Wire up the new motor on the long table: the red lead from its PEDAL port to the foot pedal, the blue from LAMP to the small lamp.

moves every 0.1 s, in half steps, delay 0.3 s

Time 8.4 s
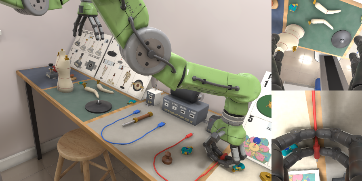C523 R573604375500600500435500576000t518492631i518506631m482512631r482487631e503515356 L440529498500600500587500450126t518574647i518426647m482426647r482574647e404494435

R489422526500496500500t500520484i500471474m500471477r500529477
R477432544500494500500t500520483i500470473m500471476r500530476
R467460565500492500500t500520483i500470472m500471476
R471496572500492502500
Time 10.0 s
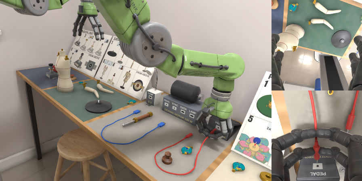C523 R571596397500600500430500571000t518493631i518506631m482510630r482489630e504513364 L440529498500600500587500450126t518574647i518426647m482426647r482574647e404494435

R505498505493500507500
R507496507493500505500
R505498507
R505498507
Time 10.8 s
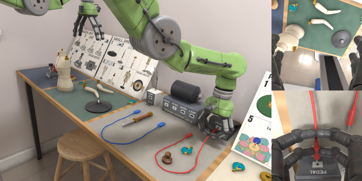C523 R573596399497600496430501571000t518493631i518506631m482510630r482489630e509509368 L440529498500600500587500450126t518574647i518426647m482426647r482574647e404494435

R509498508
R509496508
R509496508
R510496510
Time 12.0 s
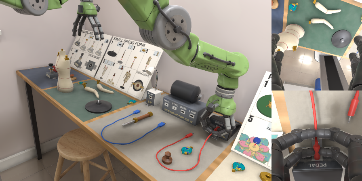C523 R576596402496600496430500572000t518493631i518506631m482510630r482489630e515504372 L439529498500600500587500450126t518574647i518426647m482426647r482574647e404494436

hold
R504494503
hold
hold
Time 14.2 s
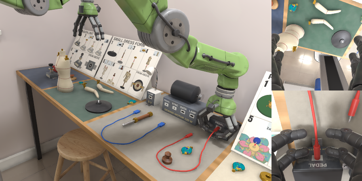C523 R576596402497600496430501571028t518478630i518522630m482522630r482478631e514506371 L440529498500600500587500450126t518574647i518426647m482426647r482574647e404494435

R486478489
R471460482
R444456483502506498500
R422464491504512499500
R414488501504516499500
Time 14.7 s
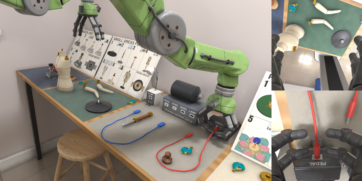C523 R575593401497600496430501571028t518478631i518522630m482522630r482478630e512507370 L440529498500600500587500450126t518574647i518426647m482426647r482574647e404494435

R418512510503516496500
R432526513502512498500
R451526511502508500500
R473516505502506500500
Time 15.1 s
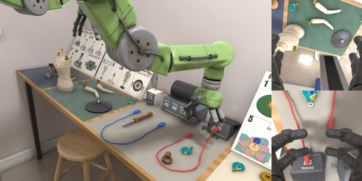C523 R560588400499600499437500577028t518478631i518522630m482522630r482478630e496516363 L440529498500600500587500450126t518574647i518426647m482426647r482574647e404494435

R490506500
hold
hold
hold
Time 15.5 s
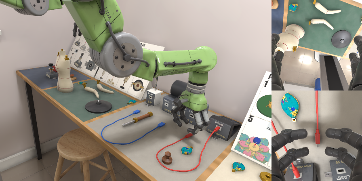C523 R551593402500600500441500581028t518478631i518522630m482522630r482478630e488519360 L440529498500600500587500450126t518574647i518426647m482426647r482574647e404494435

hold
R498518502
R496536501
R496544499498500498500
R496542499
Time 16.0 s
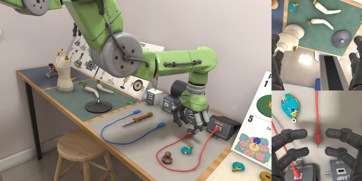C523 R551593402499600500441499581028t518478631i518522630m482522630r482478630e487519360 L440529498500600500587500450126t518574647i518426647m482426647r482574647e404494435

R498534500
R498522500
R498510498
hold
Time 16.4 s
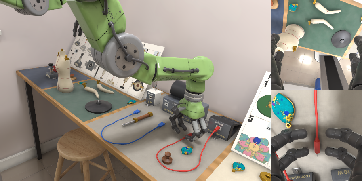C523 R551602402500600499441501581028t518478631i518522630m482522630r482478630e489519361 L440529498500600500587500450126t518574647i518426647m482426647r482574647e404494435

R500498500
hold
Rt500502500i500497500m500497500r500503500
Rt500505500i500495500m500495500r500505500
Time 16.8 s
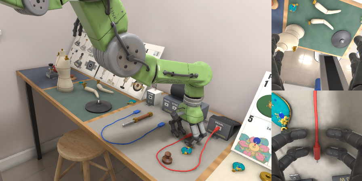C523 R551605402500600499441501581028t518478631i518522630m482522630r482478630e489519361 L440529498500600500587500450126t518574647i518426647m482426647r482574647e404494435

Ri500495500
Rt500503500i500495500m500495500r500505500
Rt500502500i500495500m500495500r500505500
Rt500503500i500495500m500495500r500505500
Rt500503500i500495500m500495500r500505500
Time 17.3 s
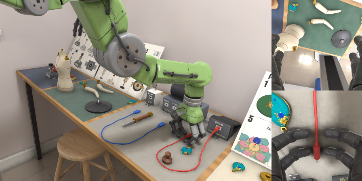C523 R551605402500600499441500581019t518483631i518517630m482517630r482482630e489519361 L440529498500600500587500450126t518574647i518426647m482426647r482574647e404494435

Rt500504500i500495500m500495500r500505500
Rt500504500i500495500m500501500r500499500
Rt500504500i500495500m500501500r500499500
Rt500504500i500495500
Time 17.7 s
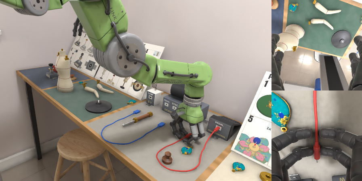C523 R551605402500600499441500581010t518486631i518511631m482512631r482487631e489519361 L440529498500600500587500450126t518574647i518426647m482426647r482574647e404494435

Rt500504500i500495500
Rt500504500i500495500
Rt500505500i500494500
Rt500504497i500493496m500494497r500506497
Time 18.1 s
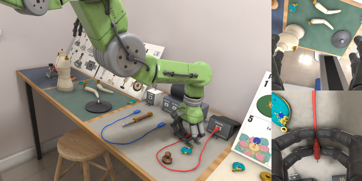C523 R551605402500600499441500581000t518491631i518506631m482513631r482487631e489519361 L440529498500600500587500450126t518574647i518426647m482426647r482574647e404494435

Rt500512491i500481486m500482489r500519489
Rt500520483i500472474m500473479r500528479
Rt500522481i500469470m500471476r500529476
R497496495i500469471m500471477r500529477
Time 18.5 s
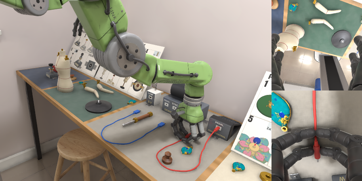C523 R551605402500600499441501581000t518491632i518505632m482511630r482488630e489519361 L440529498500600500587500450126t518574647i518426647m482426647r482574647e404494435

R491480484t500521482
R486458469
R479438453
R473424442
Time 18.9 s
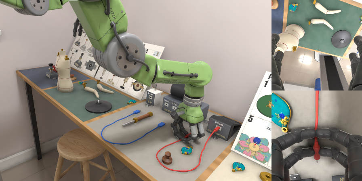C523 R550604402500600499441500581000t518492631i518505631m482510629r482489630e489519361 L440529498500600500587500450126t518574647i518426647m482426647r482574647e404494435

R472418437
R472416437500498502500
R474414438500496502500
R476412438
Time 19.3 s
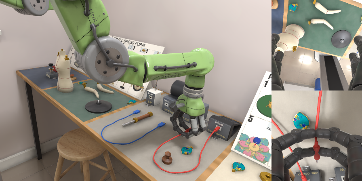C523 R546591392501600500441500581000t519492631i518505631m482510629r482489630e480521354 L440529498500600500587500450126t518574647i518426647m482426647r482574647e404494435

R479408443498496500500
R485406450
R495400462498496502500
R505396476
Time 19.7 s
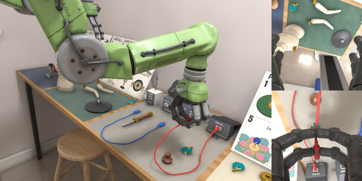C523 R541573379501600501440500580000t519492631i518505631m482510629r482489630e471520348 L440529498500600500587500450126t518574647i518426647m482426647r482574647e404494436

R517396495500496502500
R524398513500496502500
R520402534500496502500
R506410552500496500500
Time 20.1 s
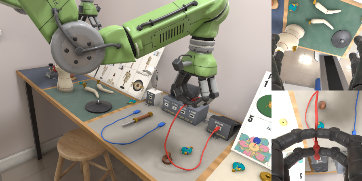C523 R540552373501600500438500578000t519492631i518505631m482510629r482489630e470514348 L440529498500600500587500450126t518574647i518426647m482426647r482574647e404494436

R484426568500496500500
R470444580500496500500
R458476588
R455508591502496500500
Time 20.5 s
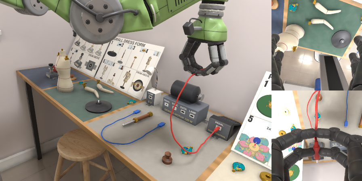C523 R544532381500600500435500576000t519492631i518505631m482510629r482489630e477500351 L440529498500600500587500450126t518574647i518426647m482426647r482574647e404494436

R459540584502496500500e500522518
R465560575e499524516
R468576567502498500500
R469582561502496498500
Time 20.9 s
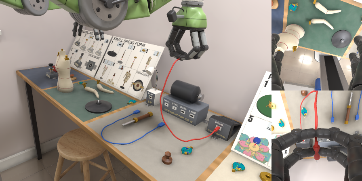C523 R534531402500600499433501574000t519492631i518505631m482510629r482489630e478495356 L440529498500600500587500450126t518574647i518426647m482426647r482574647e404494435

R473586556504496499500
R475590554504496501500e501540515
R479590553
R483590554502498498500
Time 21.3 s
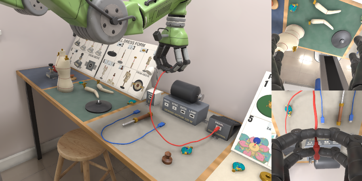C523 R529546414500600499432501573000t519493631i518505631m482510629r482489630e478501358 L440529498500600500587500450126t518574647i518426647m482426647r482574647e404494435

R489592553502498498500
R496594550504498499500
R505594548504498499500
R509592547
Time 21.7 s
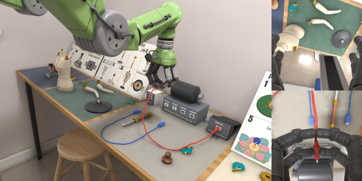C523 R524568427500600499430501571000t519493631i518505631m482510629r482489630e480510364 L440529498500600500587500450126t518574647i518426647m482426647r482574647e404494435

R514584542
R516572534
R515554525
R513540517
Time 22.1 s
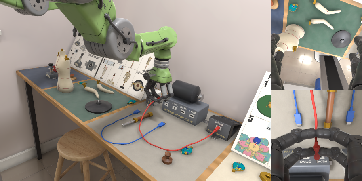C523 R525585435500600499429500571000t519493631i518505631m482510629r482489630e483513370 L440529498500600500587500450126t518574647i518426647m482426647r482574647e404494435

R509520508
hold
hold
hold
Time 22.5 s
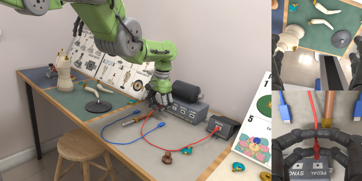C523 R528596441500600500429500571000t519493631i518505631m482510629r482489630e487512378 L440529498500600500587500450126t518574647i518426647m482426647r482574647e404494435

hold
R500500498
hold
R500500498
hold
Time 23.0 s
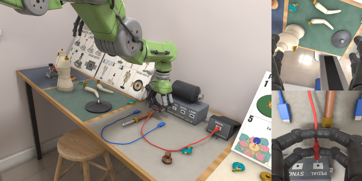C523 R528596441500600501429500571000t519493631i518505631m482510629r482489630e488512378 L440529498500600500587500450126t518574647i518426647m482426647r482574647e404494435

hold
hold
hold
hold
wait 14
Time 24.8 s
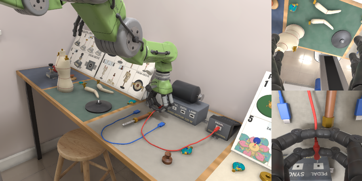C523 R528596441500600501429500571000t519493631i518505631m482510629r482489630e488512378 L440529498500600500587500450126t518574647i518426647m482426647r482574647e404494435

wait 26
Rt500521482
hold
R502498502495502503500
R503496507492502509500
R504492511492502509500
R504494509
R505496507
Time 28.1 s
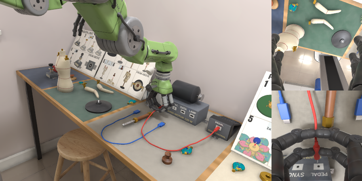C523 R529596441499600498430500571000t519493631i518505631m482510629r482489630e488512379 L440529498500600500587500450126t518574647i518426647m482426647r482574647e404494435

R505498503
R505498503
R505498505
R507498507
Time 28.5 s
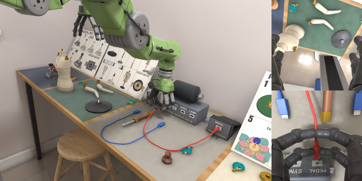C523 R530596443495600496430500572000t519493631i518505631m482510629r482489630e492508384 L440529498500600500587500450126t518574647i518426647m482426647r482574647e404494435

R509498508
R511496508
R512496511
R510498510
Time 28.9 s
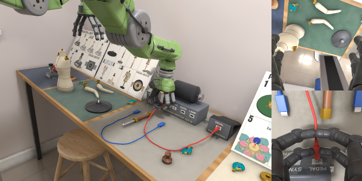C523 R531596444495600496430500572000t519493631i518504631m482510629r482489630e494507386 L440529498500600500587500450126t518574647i518426647m482426647r482574647e404494435

R512496511
R516496513
R517494516
R517494516
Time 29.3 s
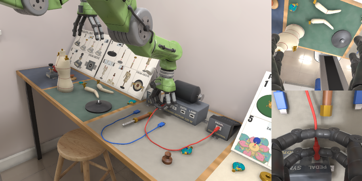C523 R532596445495600495430500572000t519493631i518504631m482510629r482489630e495506388 L440529498500600500587500450126t518574647i518426647m482426647r482574647e404494435

hold
R511496508
R507494505
R504494501
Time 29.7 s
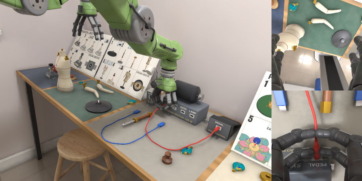C523 R533596446495600495430500572000t519493631i518504631m482510629r482489630e496505389 L439529498500600500587500450126t518574647i518426647m482426647r482574647e404494436

R502494500
hold
hold
hold
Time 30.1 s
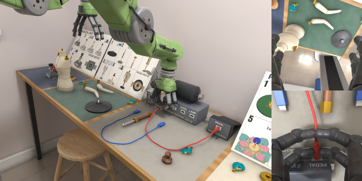C523 R533596446496600496430500572000t519493631i518504631m482510629r482489630e495506388 L440529498500600500587500450126t518574647i518426647m482426647r482574647e404494436

R500494498
R496494497
R498496498
hold
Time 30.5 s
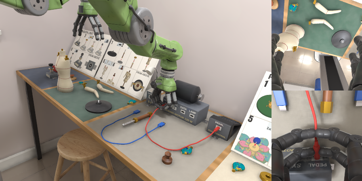C523 R533596446496600496430500572000t519493631i518504631m482510630r482489630e495506388 L440529498500600500587500450126t518574647i518426647m482426647r482574647e404494435

hold
Ri500470472
Rt500513488i500479482m500480485r500521485
Rt500497496i500500495m500497496r500503496
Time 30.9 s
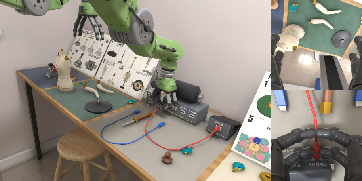C523 R532596446496600496430500572000t519493631i518504631m482510630r482489630e495506388 L440529498500600500587500450126t518574647i518426647m482426647r482574647e404494435

Rt500486500i500516499m500511500r500490500
Rt500484502i500519500m500514501r500487501
Rt500488502i500517502m500514502r500486502
Rt500496500i500508501m500506501r500494501
Ri500502500r500499500
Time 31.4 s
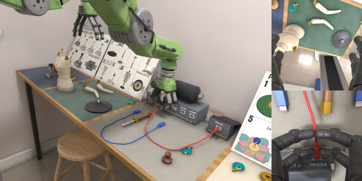C523 R532596446496600496430500572004t519488629i518507628m482512629r482487629e495506388 L440529498500600500587500450126t518574647i518426647m482426647r482574647e404494435

Rm500499500
hold
R497494495
R489476485
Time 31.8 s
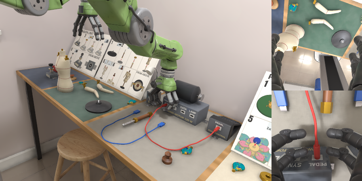C523 R532596446495600496430500572031t519476631i518523630m482524631r482476631e495506388 L440529498500600500587500450126t518574647i518426647m482426647r482574647e404494435

R480458469
R475456442502500498500
R478468416503498496500
R484492405503498495500
R491514411503498495500
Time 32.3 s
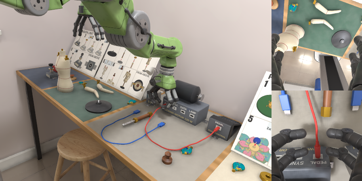C523 R531591443496600496430500572031t519477631i518523630m482523631r482477631e492509383 L440529498500600500587500450126t518574647i518426647m482426647r482574647e404494435

R496526426503500496500
R499528445502500498500
R498518471
R498506489
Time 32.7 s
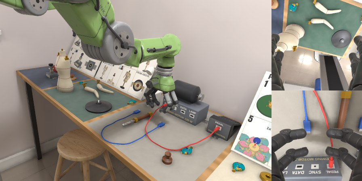C523 R527589425499600499429500571031t519477631i518523630m482523631r482477631e481515365 L440529498500600500587500450126t518574647i518426647m482426647r482574647e404494435

hold
hold
R496518497500498500500
R495538497500496500500
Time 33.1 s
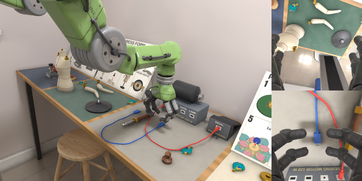C523 R527593418500600500429500571031t519477631i518523630m482523631r482477631e478517360 L440529498500600500587500450126t518574647i518426647m482426647r482574647e404494436

R495546497
R496542497
R496534497
R498524498
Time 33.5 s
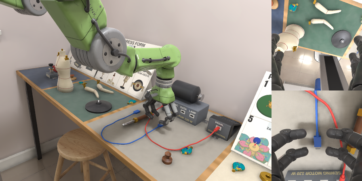C523 R527597418500600500428500570031t519477631i518523630m482523631r482477631e479517360 L440529498500600500587500450126t518574647i518426647m482426647r482574647e404494435

R498512498
hold
hold
hold
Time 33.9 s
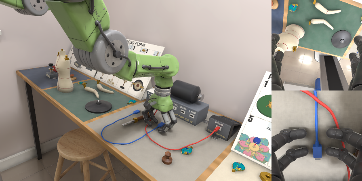C523 R526605418500600500428500569031t519477631i518523630m482523631r482477631e479518361 L440529498500600500587500450126t518574647i518426647m482426647r482574647e404494435

Rt500505500i500495500m500495500r500505500
hold
Ri500495500m500495500r500505500
Rt500503500i500495500m500495500r500505500
Ri500495500m500495500r500505500
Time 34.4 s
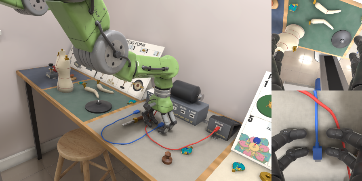C523 R526605418500600500428500570028t519478631i518522630m482522631r482478630e479518361 L440529498500600500587500450126t518574647i518426647m482426647r482574647e404494435

Rt500503500i500495500m500495500r500505500
Rt500503500i500495500m500498500r500502500
Rt500504500i500495500m500501500r500499500
Rt500504500i500495500
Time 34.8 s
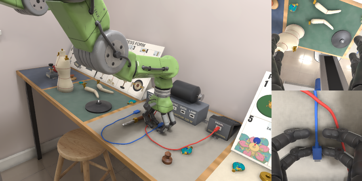C523 R526605418500600500428500570017t519483631i518516630m482516631r482484631e479518361 L440529498500600500587500450126t518574647i518426647m482426647r482574647e404494435

Rt500504500i500495500
Rt500504500i500495500
Rt500504500i500495500
Rt500504500i500495500m500499500
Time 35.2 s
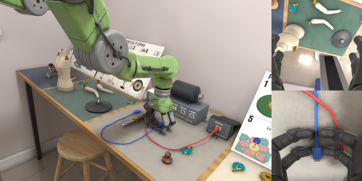C523 R526605418500600500428500570007t519487631i518510630m482516631r482484631e479518361 L440529498500600500587500450126t518574647i518426647m482426647r482574647e404494435

Rt500504500i500495500
Rt500505499i500494499
Rt500504497i500492495m500493497r500507497
Rt500513489i500480484m500480488r500520488
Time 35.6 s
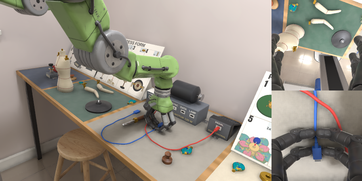C523 R526605418500600500428500570000t519491631i518506631m482516631r482484631e479518361 L440529498500600500587500450126t518574647i518426647m482426647r482574647e404494435

Rt500520483i500471473m500472479r500529479
R502490498t500522482i500469471m500471477r500530477
R508468500t500521482
R523450496
